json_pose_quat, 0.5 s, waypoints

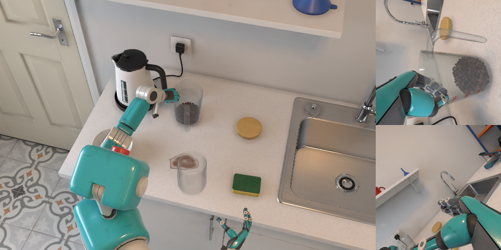R 319 -116 268, 17 98 13, 98 -18 3, 63, tips 10 -8 81, 14 69 82, 3 70 83, -8 70 80, -19 69 68. L 429 447 119, 25 44 -86, -93 36 -9, 0, tips 11 -28 80, 14 -36 82, 3 -36 80, -8 -36 80, -18 -38 71. Camera -26 -520 1320, 29 55 -78, 87 -49 -1
{"right": {"position": [0.319, -0.116, 0.268], "rotation": [0.476, -0.499, -0.429, -0.584], "gripper": 0.063, "thumb": [0.010, -0.008, 0.081], "index": [0.014, 0.069, 0.082], "middle": [0.003, 0.070, 0.083], "ring": [-0.008, 0.070, 0.080], "little": [-0.019, 0.069, 0.068]}, "left": {"position": [0.429, 0.447, 0.119], "rotation": [0.237, -0.555, 0.790, 0.111], "gripper": 0.000, "thumb": [0.011, -0.028, 0.080], "index": [0.014, -0.036, 0.082], "middle": [0.003, -0.036, 0.080], "ring": [-0.008, -0.036, 0.080], "little": [-0.018, -0.038, 0.071]}}

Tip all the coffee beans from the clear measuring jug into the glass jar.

{"right": {"rotation": [0.476, -0.498, -0.429, -0.584]}, "left": {"rotation": [0.238, -0.555, 0.789, 0.111], "gripper": 0.009, "thumb": [0.011, -0.020, 0.081], "index": [0.014, -0.043, 0.082], "middle": [0.003, -0.043, 0.081], "ring": [-0.008, -0.043, 0.080], "little": [-0.019, -0.044, 0.072]}}
